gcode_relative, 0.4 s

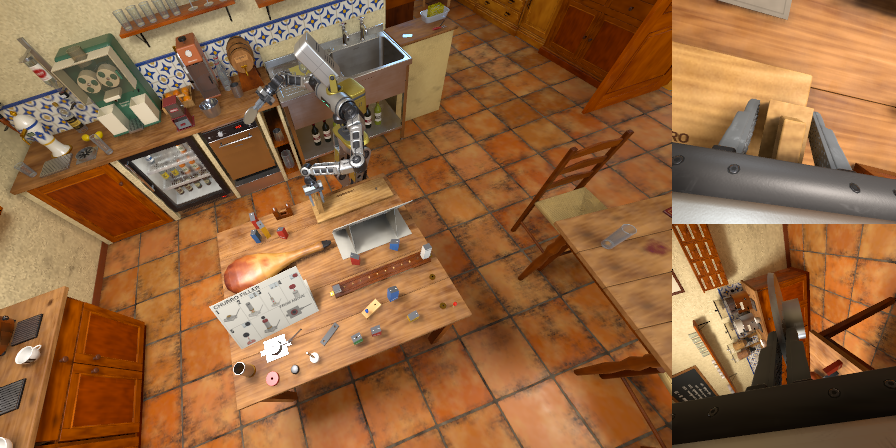R 475 -259 417, 88 0 -47, -47 0 -88, 7. L 449 395 123, 9 42 -90, 98 -20 0, 51. Base. Camera 708 1407 1421, -17 -52 -83, -85 50 -14

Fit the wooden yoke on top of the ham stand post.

T1 G91 G1 X0.0 Y0.0 Z0.0 A0.0 B0.0 C0.0 S0.0
T2 G91 G1 X-0.6 Y-5.8 Z10.7 A0.0 B0.0 C0.0 S56.8
